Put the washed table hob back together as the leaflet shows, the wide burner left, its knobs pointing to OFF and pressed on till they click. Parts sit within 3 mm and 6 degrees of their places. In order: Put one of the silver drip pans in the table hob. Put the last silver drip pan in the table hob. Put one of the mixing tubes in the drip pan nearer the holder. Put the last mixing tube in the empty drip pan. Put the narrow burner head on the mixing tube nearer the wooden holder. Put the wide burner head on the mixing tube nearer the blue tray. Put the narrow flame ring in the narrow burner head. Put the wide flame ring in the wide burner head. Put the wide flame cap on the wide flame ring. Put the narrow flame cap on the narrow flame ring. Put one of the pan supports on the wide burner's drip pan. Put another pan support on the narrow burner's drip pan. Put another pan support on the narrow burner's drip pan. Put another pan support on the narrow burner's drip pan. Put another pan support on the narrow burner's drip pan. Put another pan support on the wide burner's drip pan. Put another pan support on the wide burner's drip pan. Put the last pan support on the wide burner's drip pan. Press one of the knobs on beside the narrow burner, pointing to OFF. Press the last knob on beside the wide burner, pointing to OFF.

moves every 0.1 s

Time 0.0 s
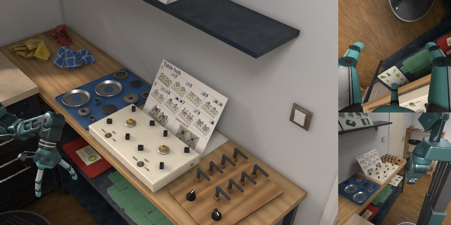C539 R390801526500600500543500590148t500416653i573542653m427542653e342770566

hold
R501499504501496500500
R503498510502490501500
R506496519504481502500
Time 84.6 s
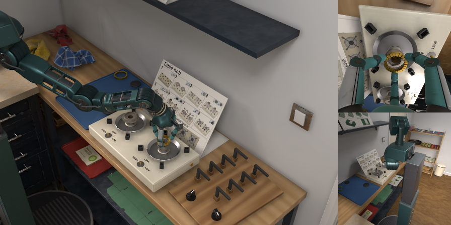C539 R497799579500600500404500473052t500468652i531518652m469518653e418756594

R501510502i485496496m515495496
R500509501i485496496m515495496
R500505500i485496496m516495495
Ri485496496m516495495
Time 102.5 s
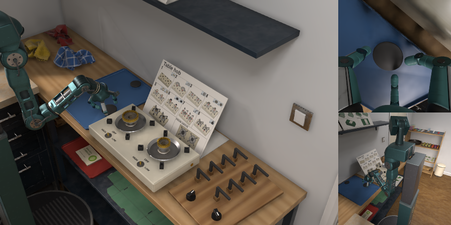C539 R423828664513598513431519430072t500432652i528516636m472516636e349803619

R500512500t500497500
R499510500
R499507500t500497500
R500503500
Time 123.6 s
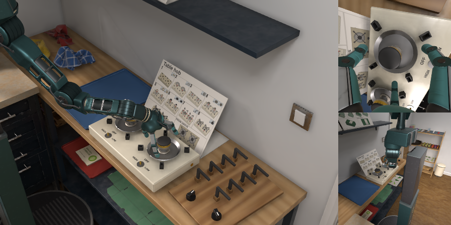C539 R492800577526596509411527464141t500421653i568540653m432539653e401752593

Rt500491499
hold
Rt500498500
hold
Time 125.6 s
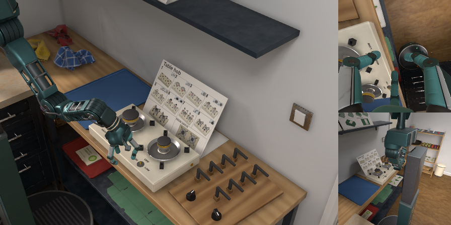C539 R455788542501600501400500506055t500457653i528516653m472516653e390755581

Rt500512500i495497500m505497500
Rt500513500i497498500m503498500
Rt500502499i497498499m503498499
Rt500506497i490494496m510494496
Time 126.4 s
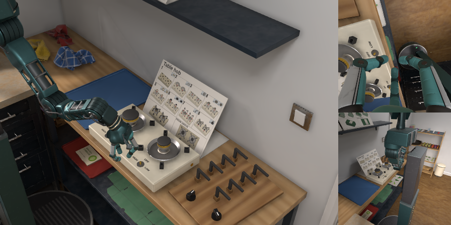C539 R456788544500600501400500504027t500475651i517510650m482510650e390755582

R500500501t500499501 B498500529
Rt500496502 B498500535
R501500502 B497500542
B497500548
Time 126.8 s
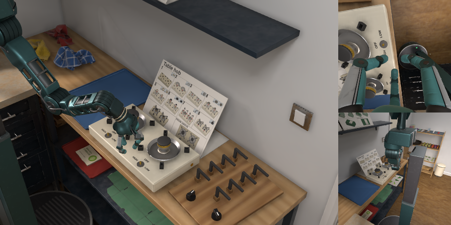C539 R461788556500600501400500495036t500474652i522513652m477513652e392755587

B497500554
B497500559
B496500565
B495500570
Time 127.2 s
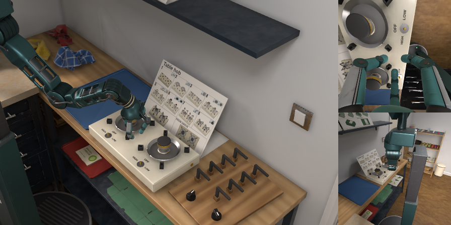C539 R467788581500600500403500476036t500473652i523513652m477513652e393755597

B495500575
R499500500 B495500578
B495500581
R500500501 B495500584
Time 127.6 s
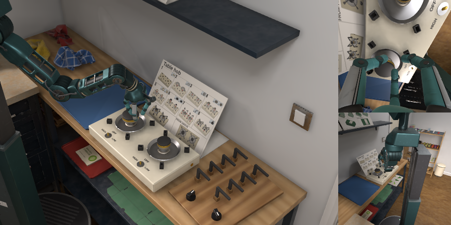C539 R467788611499600500411500454036t500473652i523513652m477513652e391755609

B495500586
B495500588
B495499589
B494499590
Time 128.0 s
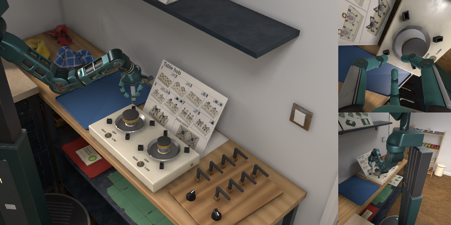C539 R459788643499600500425500433036t500473652i523513652m477513652e386755623

B494499589
B495499588
B495499587
B495499584
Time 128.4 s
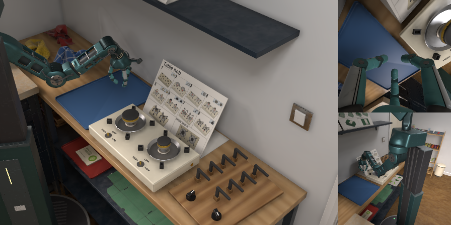C539 R444788673499600500444500417036t500473652i523513652m477513652e378755635

B495500581
B495500578
B495500575
B496500571
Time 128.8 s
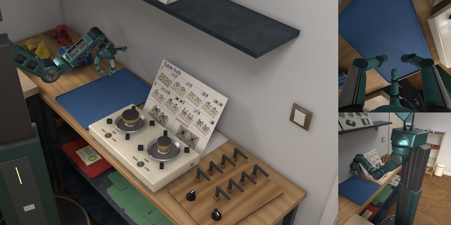C539 R424788694499600500464500407036t500473652i523513652m477513652e369755643

B496500566
B496500560
B497500554
R501500499 B497500548
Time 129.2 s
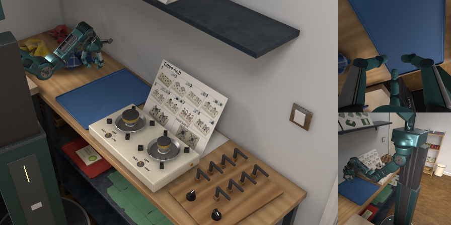C539 R407788708500600500481500402036t500473652i523513652m477513652e360755648

B497500542
B498500536
B499500529
R500500500 B499500522
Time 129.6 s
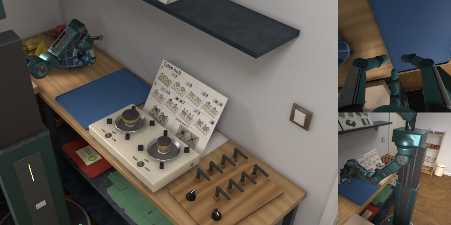C539 R396788714500600500490500400036t500473652i523513652m477513652e355755651

R500500500 B499500514
R501500499 B499500507
hold
hold
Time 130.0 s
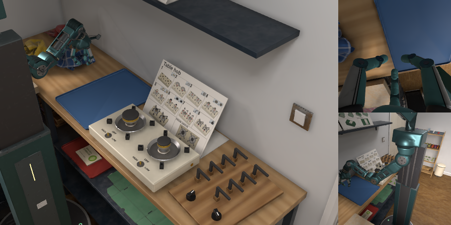C539 R394788715500600500492500400036t500473652i523513652m477513652e353755651

hold
hold
hold
B497500500
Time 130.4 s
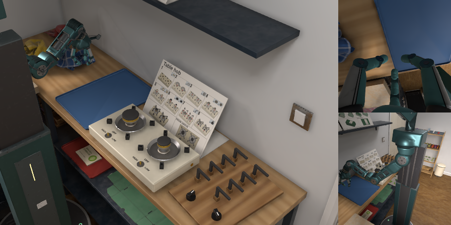C539 R394788715499600500492500400036t500473652i523513652m477513652e353755651

B491500501
B482500501
B473500501
B464500501
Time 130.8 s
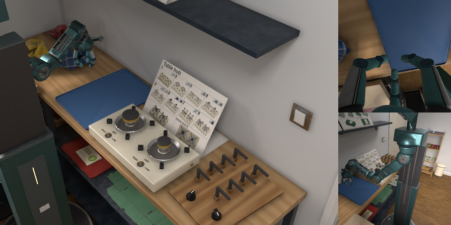C539 R398788709500600499492499400036t500473652i523513652m477513652e357755646

B456500502
B449500502
B442500502
B437500502
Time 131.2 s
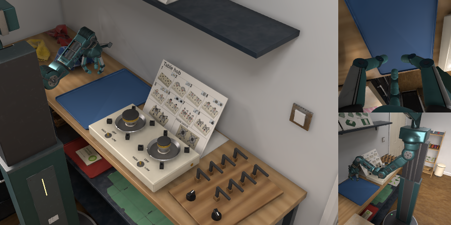C539 R412788692500600500493500400036t500473652i523513652m477513652e370755630

B433500502
B430500502
B427500503
B426500503
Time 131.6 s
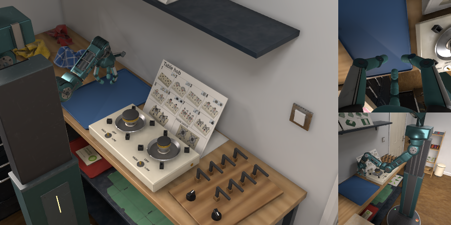C539 R428788673500600500493500400036t500473652i523513652m477513652e388755608

B427500503
B428500502
B430500502
B433500502
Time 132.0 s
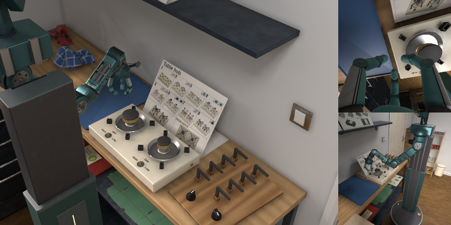C539 R449788648499600500494500400036t500473652i523513652m477513652e407755585

B438500502
B443500502
B450500502
B457500501
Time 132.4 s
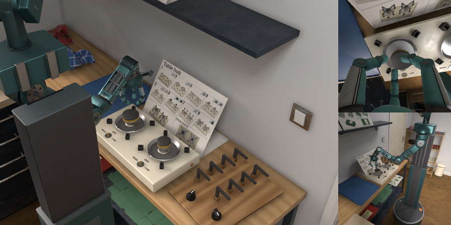C539 R463788630499600500494500400036t500473652i523513652m477513652e423755567

B465500501
B473500501
B482500501
B491500500
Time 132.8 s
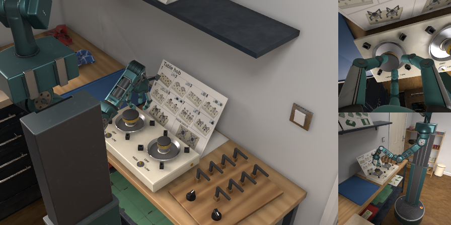C539 R470788623499600500495500400036t500473652i523513652m477513652e430755558

B499500494
B504500483
B508499468
R501500500 B511499454
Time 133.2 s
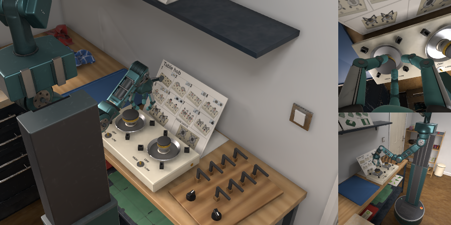C539 R475788621500600500489500401036t500473652i523513652m477513652e432755558

B514499442
R502500499 B517499433
B519498426
B519498423
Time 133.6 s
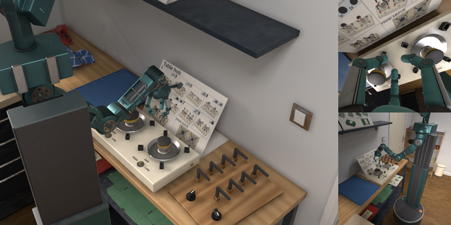C539 R495788611499600500470500405036t500473652i523513652m477513652e439755558

B519498424
B518498428
B517499433
B515499441
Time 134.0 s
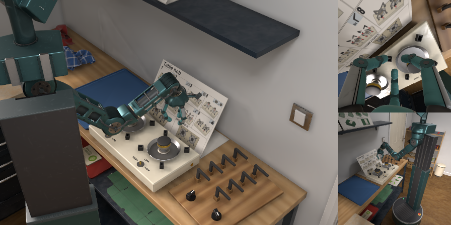C539 R512788597499600500451500413036t500473652i523513652m477513652e447755556

B512499451
B509499464
R499500500 B505499479
R499500500
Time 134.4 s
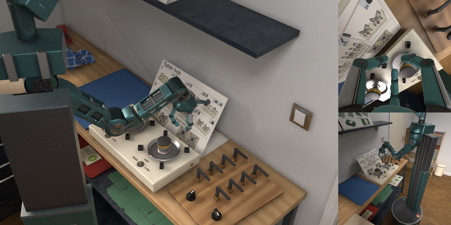C539 R518788590499600500443500418036t500473652i523513652m477513652e451755555

R499500501
R499499500
hold
hold
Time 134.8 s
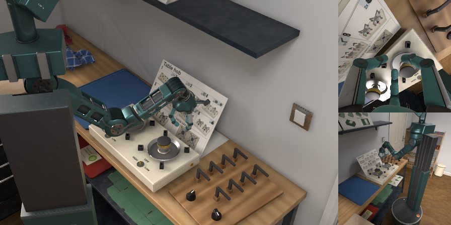C539 R518788590499600500443500418036t500473652i523513652m477513652e451755555

hold
R502496493499497499500 B500500500
R504493485499494498500
R508492474498488497500
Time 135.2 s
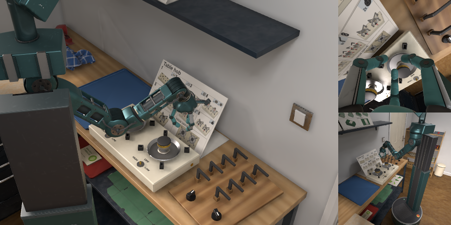C539 R519786586501600499448500415036t500473652i523513652m477513652e451755554

R510494465495481497500
R512497459493474496500
R513499457491469496500
R513501457489466497500
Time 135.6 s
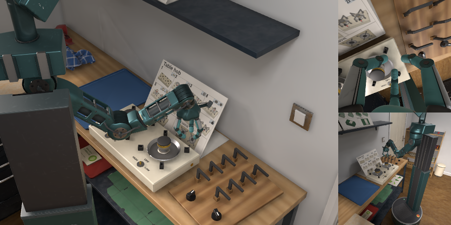C539 R524785569509599490484492402036t500473652i523513652m477513652e455753547

R513504458488465498500
R512510460487466499500
R511516463486467500500
R509523470487471502500
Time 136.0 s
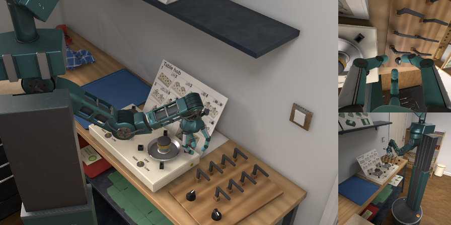C539 R529789554517596480526476406036t500473652i523513652m477513652e461748542

R507528478489475503500
R504528487491481503500
R503524494493487502500
R501519499496493502500
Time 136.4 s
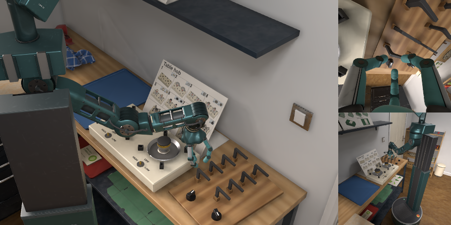C539 R531801547520594472553466422036t500473652i523513652m477513652e463745542

R500514500
R500507500
hold
hold
hold
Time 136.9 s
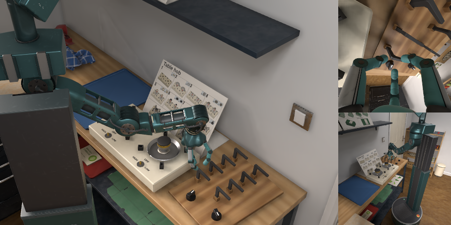C539 R531804547520594472554466423036t500473652i523513652m477513652e464744543

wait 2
R500504499t500504500i496498500m504498500
R500508498
R500513498t500504500
R500515500t500504500i496498500m504498500
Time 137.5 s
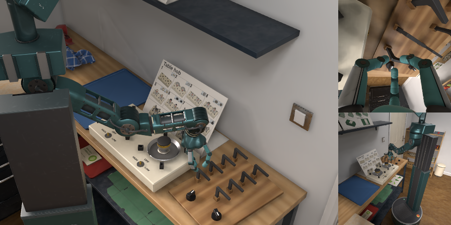C539 R531806547520594472554466423030t500477652i520511652m480512652e464744543

R500514500t500504500i496498500m504498500
R500509500t500504500i496498500m504498500
R499505500t500504500i496498500m504498500
Rt500504500i496498500m504498500
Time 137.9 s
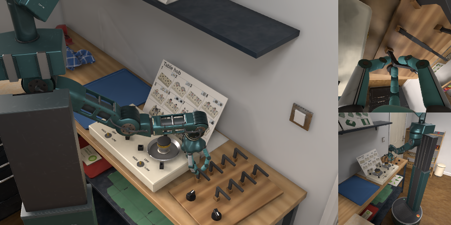C539 R531811547519594472554466423020t500482652i516509652m484509652e464744543

Rt500504500i496498500m504498500
Rt500504500i496498500m504498500
Rt500504500i496497500m504498500
Rt500504500i496497500m504498500
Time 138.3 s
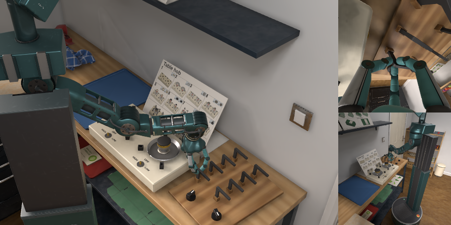C539 R531812547520594472554466423011t500486652i512507653m488507652e464744543

Rt500501500i499500500m504497500
Rt500503498i495497497m505497497
Rt500509495i487492492m513493492
Rt500515492i480489487m518490487
Rt500511495i484491490m514492491
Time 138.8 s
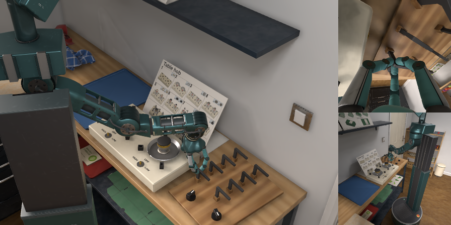C539 R531812547519594472554466423006t500489651i510506652m490506652e464744543

hold
Rt500509495
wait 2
R501498500
hold
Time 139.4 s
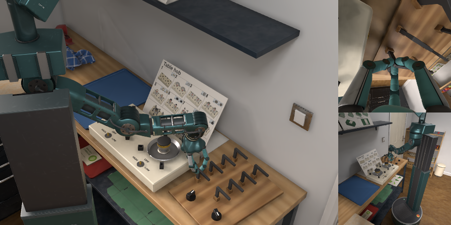C539 R531812547519594472554466423005t500489651i510506652m490506652e464744543

hold
R500499499
hold
hold
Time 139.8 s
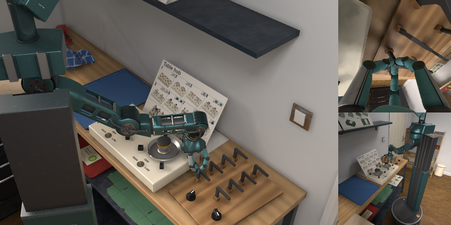C539 R531811547519594472554466423005t500489651i510506652m490506652e464744543

R500498500500499499500
R500496500
R499494500500500498500
R499494500500500498500
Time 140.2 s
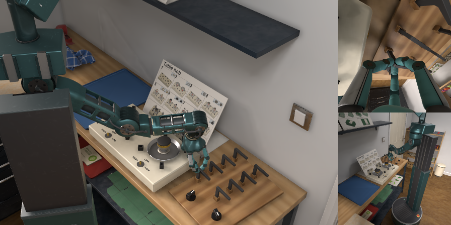C539 R532810547521594472554465423005t500490651i510506652m490506652e463745542

R499494500i483491489m515492490
R500494500500500498500m515492490
R500494500500500498500m515492490
R499495500500499498500t500510495i482490488m516492489
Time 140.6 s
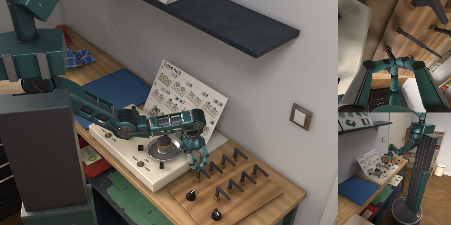C539 R531808547523593472553464423005t500490651i510506652m491505652e461747542

R500493500500499498500t500512494i480489487m518491488
R499491500500500497500t500513493i479488485m520490486
R498485502501500495500m520490486
R495479506502501492500m520490486
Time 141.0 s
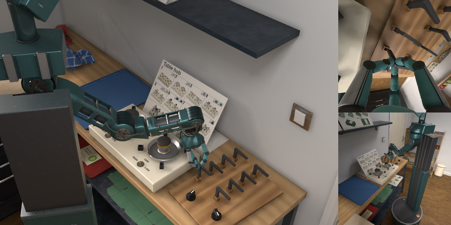C539 R531804547528592473552462423005t500490651i510505652m491505651e459750542

R489474513503501490500i479488485m520490486
R483472521505502488500m520490486
R475474532507503488500m520490486
R470478542509505491500m520490486
